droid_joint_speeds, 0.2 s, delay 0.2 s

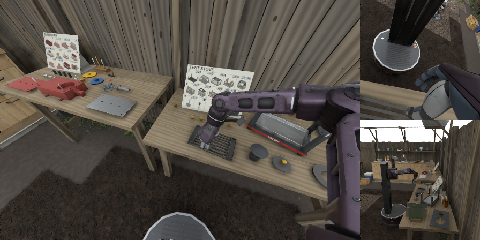R joints 107 30 -121 100 119 -64 -86, 446 -84 861, 28 -21 -94, -74 57 -35, 42, tips 13 12 104, 20 67 105, 5 67 105, -9 34 55, -18 33 50. Torso joints 585. Base. Head 8 46. Camera 131 9 1307, 69 9 -72, 13 -99 0

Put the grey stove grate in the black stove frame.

[-0.26, -0.16, 0.05, -0.56, 0.12, 0.17, 0.38, 0.47, 0.000, 0.000, 0.000, 0.000, 0.000, 0.000, 0.000, 0.000, 0.000, 0.000, 0.000, 0.000, 0.000, 0.000, 0.000, 0.000, 0.000, 0.000, 0.00, 0.00, 0.00]
